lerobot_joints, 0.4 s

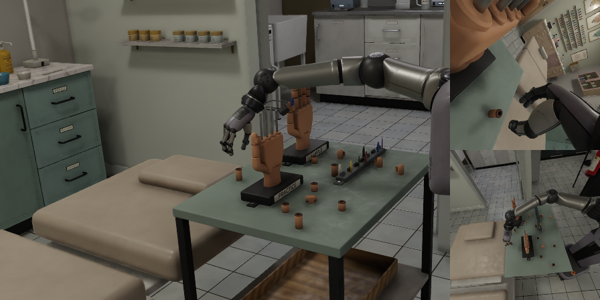R joints 98 50 75 62 -57 -53 -61, 638 -266 955, 20 -12 -97, 53 85 0, 35, tips 12 15 104, 19 63 106, 6 64 105, -8 34 55. Torso joints 755. Base. Camera 93 1188 1468, 35 -88 -31, -94 -34 -8
{"j1.pos": 98.5, "j2.pos": 50.2, "j3.pos": 75.0, "j4.pos": 61.7, "j5.pos": -57.3, "j6.pos": -52.6, "j7.pos": -61.4, "grip.pos": 44, "thumb_x.pos": 12.5, "thumb_y.pos": 15.2, "thumb_z.pos": 104.2, "index_x.pos": 19.4, "index_y.pos": 63.0, "index_z.pos": 105.6, "middle_x.pos": 5.5, "middle_y.pos": 63.5, "middle_z.pos": 104.8, "ring_x.pos": -8.5, "ring_y.pos": 33.6, "ring_z.pos": 55.3, "t1.pos": 755.4, "forward.pos": 0.0, "left.pos": 0.0, "turn_left.pos": 0.0}

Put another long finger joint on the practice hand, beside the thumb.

{"j1.pos": 91.9, "j2.pos": 49.1, "j3.pos": 73.9, "j4.pos": 60.1, "j5.pos": -54.9, "j6.pos": -46.4, "j7.pos": -66.5, "grip.pos": 44, "thumb_x.pos": 12.6, "thumb_y.pos": 15.3, "thumb_z.pos": 104.2, "index_x.pos": 19.5, "index_y.pos": 63.5, "index_z.pos": 105.5, "middle_x.pos": 5.6, "middle_y.pos": 63.6, "middle_z.pos": 104.8, "ring_x.pos": -8.5, "ring_y.pos": 33.7, "ring_z.pos": 54.5, "t1.pos": 755.5, "forward.pos": -0.1, "left.pos": 0.0, "turn_left.pos": 0.0}
